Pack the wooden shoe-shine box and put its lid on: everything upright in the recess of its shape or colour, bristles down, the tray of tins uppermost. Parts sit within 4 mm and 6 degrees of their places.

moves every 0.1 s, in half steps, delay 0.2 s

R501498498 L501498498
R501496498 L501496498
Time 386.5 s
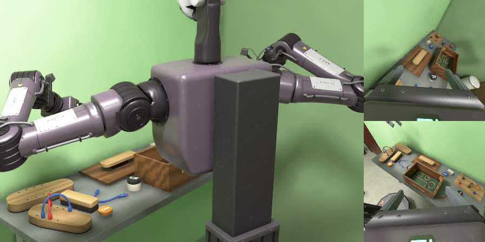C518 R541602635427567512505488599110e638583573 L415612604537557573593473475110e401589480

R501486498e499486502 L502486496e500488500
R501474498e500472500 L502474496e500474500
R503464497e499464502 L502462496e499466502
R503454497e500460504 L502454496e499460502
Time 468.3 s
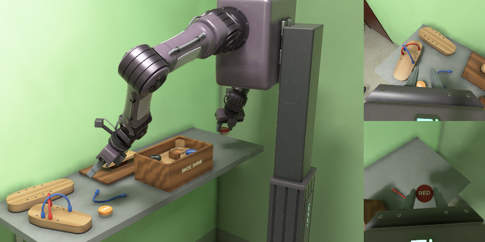C518 R544653694482578560596500528045e584554725 L429647570434575511517500599029e480549495

R430484412500468503500
R430490412500468503500
R430492412500468500500
R430494412500468500500
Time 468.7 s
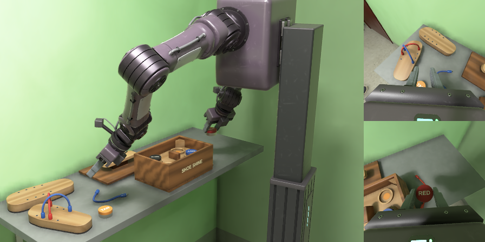C518 R528647674468578554586500550045e573565721 L429647570434575511517500599029e480549495

R430498412498468501500
R432500411498468501500
R432502411500468500500
R432506411500468500500
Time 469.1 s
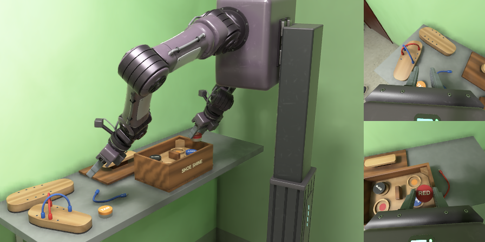C518 R514646657458578546574500568045e561576712 L429647570434575511517500599029e480549495

R433514413498470501500
R438522419498472501500
R454530437498476501500
R471536457498484501500
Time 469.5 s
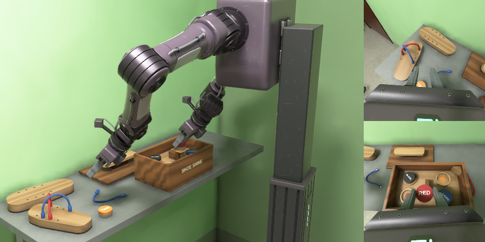C518 R496648635447578534553500585045e550585700 L429647570434575511517500599029e480549495

R486532481498492501500
R499522496
R504510502
R504502502500500500500
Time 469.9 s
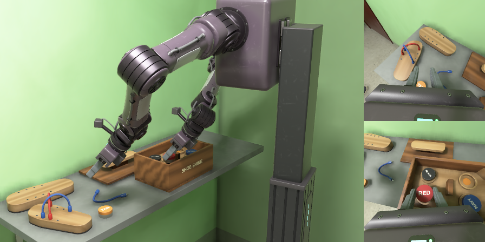C518 R488655624443578526542500591045e542585693 L429647570434575511517500599029e480549495

hold
hold
hold
R503504500
R503508500
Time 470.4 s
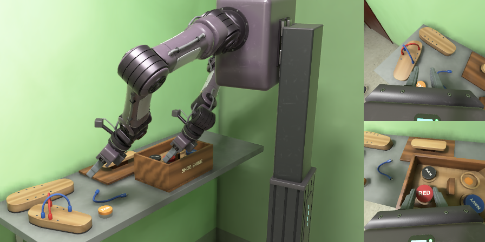C518 R488657624443578526542500591045e541585693 L429647570434575511517500599029e480549495

R503508500
R504508502
R503508500
R503508500
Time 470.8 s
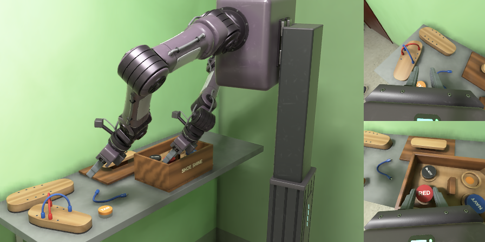C518 R488658624443578526542500591045e541585692 L429647570434575511517500599029e480549495

R503508500
R503508500
hold
hold
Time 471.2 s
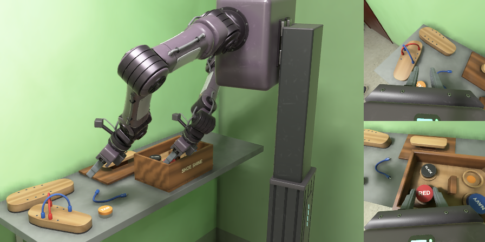C518 R488660624443578526542500591045e540585692 L429647570434575511517500599029e480549495

R503500500500500500510
R503500500500500500509
hold
hold
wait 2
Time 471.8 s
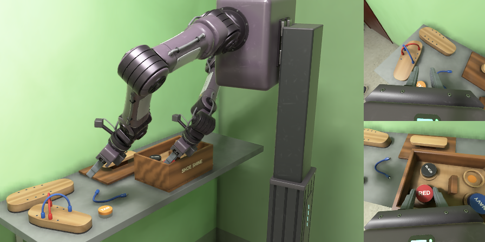C518 R488661624443578526542500591046e539585691 L429647570434575511517500599029e480549495

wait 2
R503476508 L512518496500500500520
R503454520 L522542493500500500540
R505446551501504502500 L533568491
R508450581502508503500 L538584487
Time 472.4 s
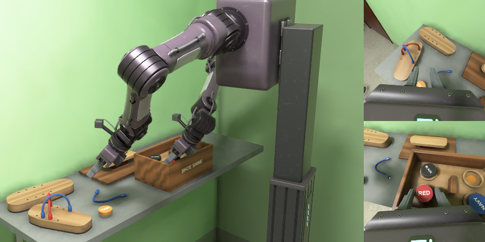C518 R488659625443578526542500591054e540585692 L430648569435575511517500599029e480550495

R508460601502508503500 L532580489500500503500
R508472608501508502500 L521566495e490542530
R508482611501510502500 L512544496
R508490611501510504500e544436557 L504524499
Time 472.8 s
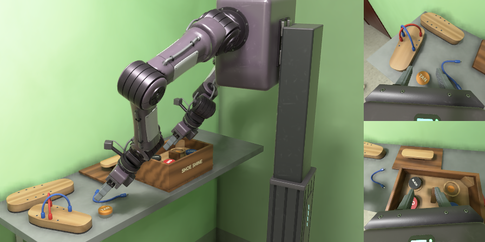C518 R489649641443577529545500589054e549579705 L436665567434574511517500599069e479560500

R509494610502508503500e543434551 L504510499
R511496612502508503500e541436539
R511500612502510503500e541438535
R509500613502510503500e545446527
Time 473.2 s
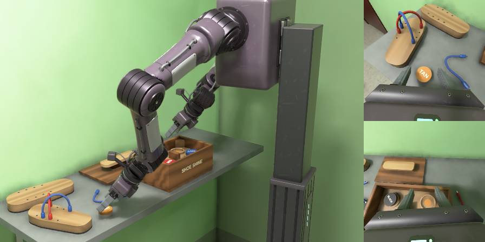C518 R490646666444575534551500586054e560565718 L437672567434574511517500599069e478564503

R509500613501510502500e550456520
R511500612501508502500e554464515
R509500610502508503500
R510500607502510503500
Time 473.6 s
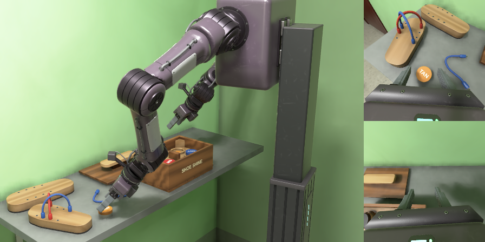C518 R492646691445574539558500582054e570552725 L438672567434574511517500599069e478564503

R509500600501508502500e550494500
R508500584501506502500
R507500560501506502500
R503498535
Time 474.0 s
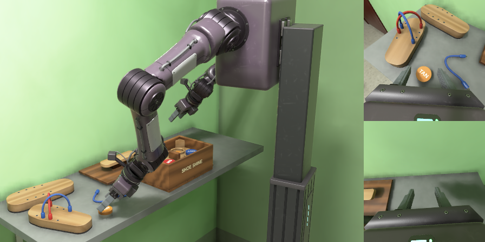C518 R493646714446572543563500578054e582547726 L438672567434574511517500599069e478564503

R502498516
hold
hold
hold
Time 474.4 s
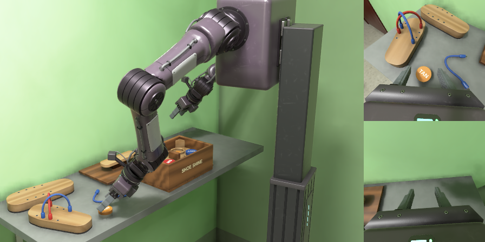C518 R494647724447572545565500576054e585546726 L438672567434574511517500599069e478564503

R502498499
hold
R500498497
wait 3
L502514499
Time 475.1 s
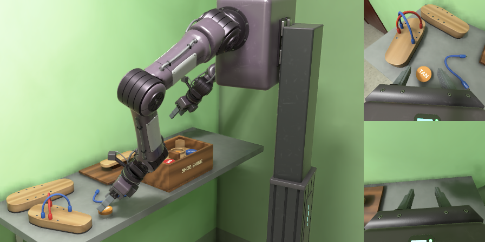C518 R494646723447572545565500576054e585546726 L438672567434574511517500599069e478564503

L500526497500498500465
L502526499
L502518499
L502510499
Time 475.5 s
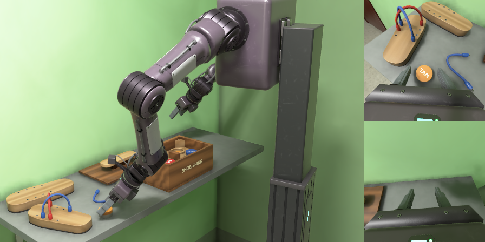C518 R494646723447572545565500576054e585546726 L437676567434574511516500599069e478566504

hold
hold
hold
hold
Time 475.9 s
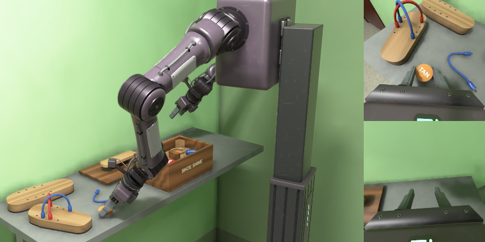C518 R494646723447572545565500576054e585546726 L437678567434574511516500599045e478568506

hold
hold
hold
L500498497
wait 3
L504478502
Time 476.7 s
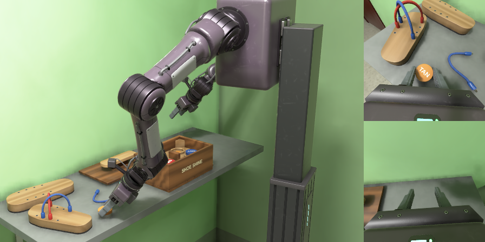C518 R494646723447572545565500576054e585546726 L437678566434574511516500599045e478567505

L505454506500502500500
L511434519500508500500
L523422535500512500500
L535424554500516500500
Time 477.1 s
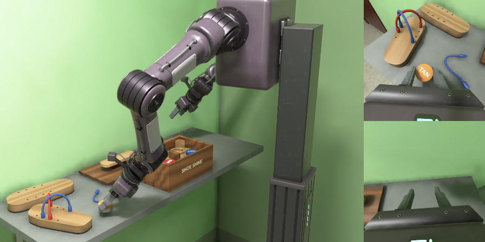C518 R494646723447572545565500576054e585546726 L438671568434574511517500599045e478565503

L544436569500522500500
L548450579500526500500
L550460585501526502500
L553468588501526502500e481522529
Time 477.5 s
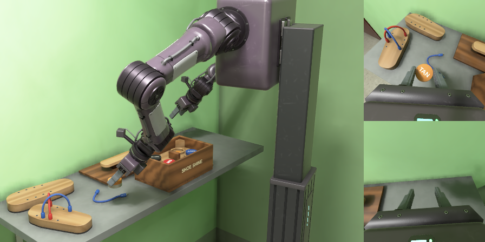C518 R494646723447572545565500576054e585546726 L446656581437575521531500595045e478559500

L555474588500528500500e479524535
L555478588500528500500
L558482589502528499500
L558486589502528499500
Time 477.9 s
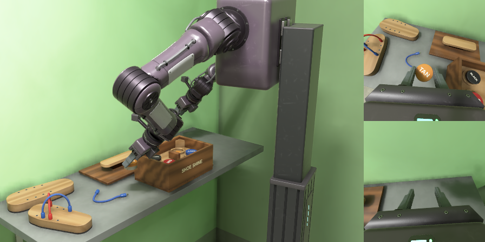C518 R494646723447572545565500576054e585546726 L457649601442574533550500586045e475563506

L558488589500530500500
L557490590501530502500
L557492590500528500500
L560494588500528500500
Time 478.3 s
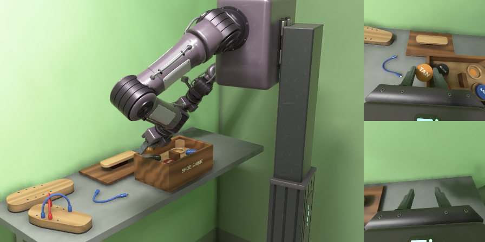C518 R494646723447572545565500576054e585546726 L468647618450575544566500575045e471571516

L560496588502530499500
L560502588502530499500
L559508586500528500500
L556516583500528500500
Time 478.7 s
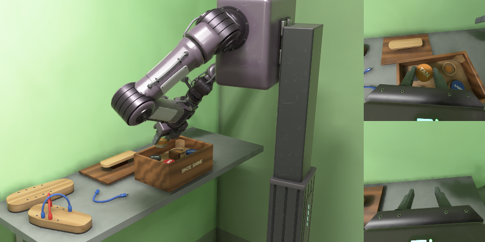C518 R494646724447572545565500576054e585546726 L482646641462574555583500556045e470578529

L552526574502526499500
L538536551502518499500
L521540529500510500500
L511532512500506500500
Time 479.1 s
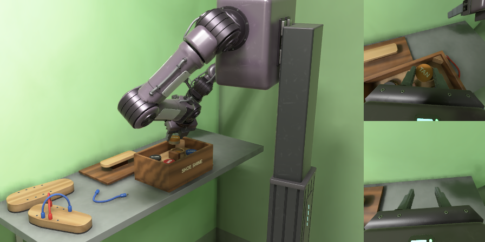C518 R494646724447572545565500576054e585546726 L494650659474574562592500539045e471586544

L504520499
hold
L500500497
hold
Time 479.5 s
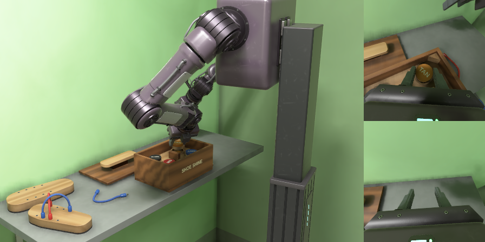C518 R494646724447572545565500576054e585546726 L496657662476575562594500535045e473588549

hold
L500500497
L501504494
L501506494
L502508496
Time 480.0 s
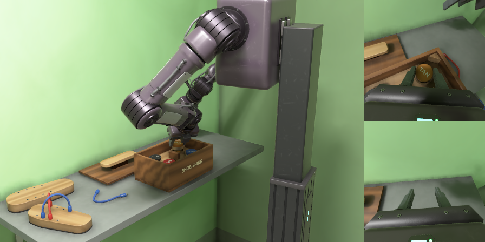C518 R494646724447572545565500576054e585546726 L496657662476575562594500535045e473588550

L503508498
L500510497
L500510497
L502508496
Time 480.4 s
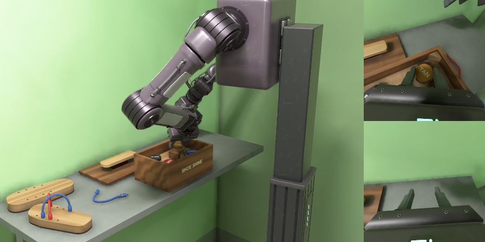C518 R494646724447572545565500576054e585546726 L496659662476575562594500535045e473588550

L502506496
L500504497
hold
hold
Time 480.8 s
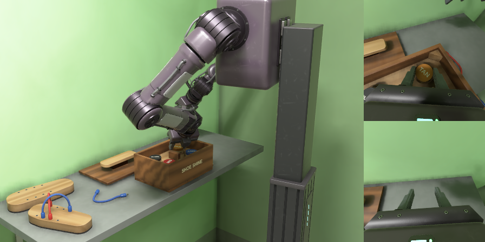C518 R494646724447572545565500576054e585546726 L496661662476574562594500535045e474589550

L502500499500500500510
L500500497500500500509
L500500497
hold
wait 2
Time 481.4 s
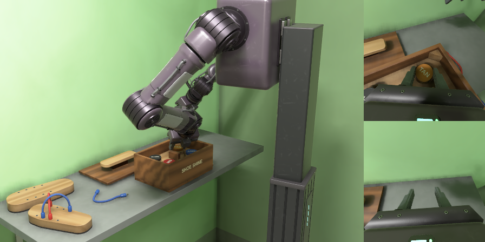C518 R494646724447572545565500576054e585546726 L496661662476574563594500535050e474589550

hold
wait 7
R492498486500494500500 L497478492
R481500474499486498500 L490458483500496500500
R467502459498476494500 L469448461500488500500
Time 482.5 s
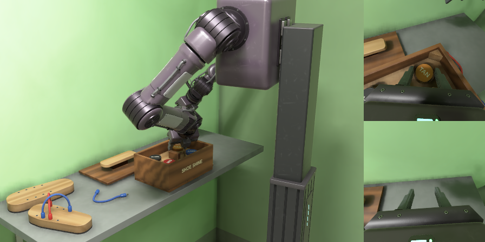C518 R494646724447572545565500576054e585546726 L496661662476574562594500535054e474589550

R459502448497470492500 L448450439500480500500
R456502443497466492500 L435460426501474502500
R456504443497464492520 L432472418501472502500
R456502443497466492500 L431482417500472500500
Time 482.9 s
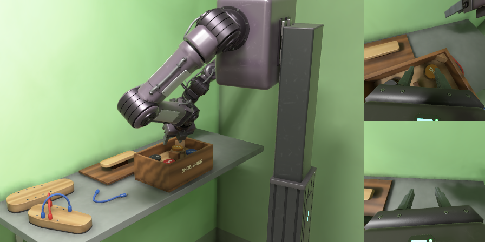C518 R487647716443575534551500586054e581547726 L489651654471575560590500543054e471584541

R457502445497466492500 L429488418500472500500
R457504445497466492500e446496495 L428494416500472500500
R457504445497466492500 L427496415500472500500
R458502444498466491500 L430498415501472502500
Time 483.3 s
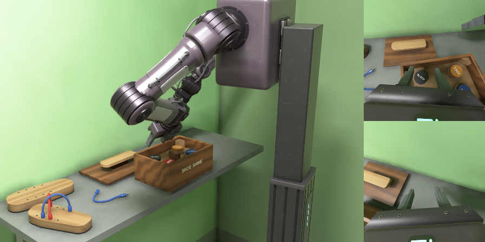C518 R477648704441579517526500596055e572548726 L473647636459574553579500561054e470576526

R460502445500466490500 L430498415501472502500
R460502445501466492500 L431500414500472500500
R460502445500466493500 L431500414500472500500
R461504447501466492500 L431500417500472500500
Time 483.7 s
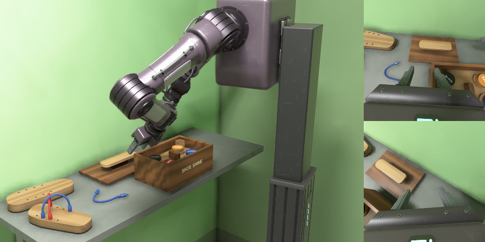C518 R467649692444583500500500600074e560547724 L457646618448574543564500577054e472568513

R459504448501466492500 L431500417498472501500
R459506448501466492500 L431500414498472501500
R462508449502466493500e431500461 L432500416500472500500
R462508449504466495500e429500455 L441500427500476500500
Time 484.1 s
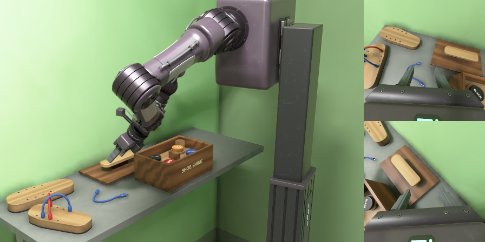C518 R459650681450586489477500597074e547547719 L443646601441574533548499588054e476560504

R460508450505466494500 L452498439500480500500
R463512450504466492500 L468498457500484500500
R464516452504466492500 L481498474498490501500
R464524455505468494500 L493498488498496501500
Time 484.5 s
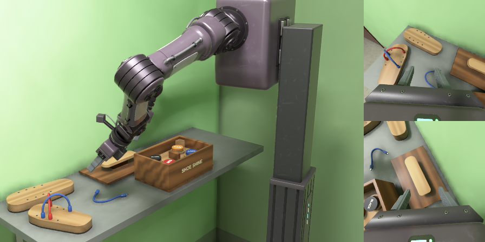C518 R448653668461589478449500586074e532547709 L427647582436574519529500596054e478554499

R465528456506470495500
R474534465505476496500
R482536476502482499500 L504498502
R494530489
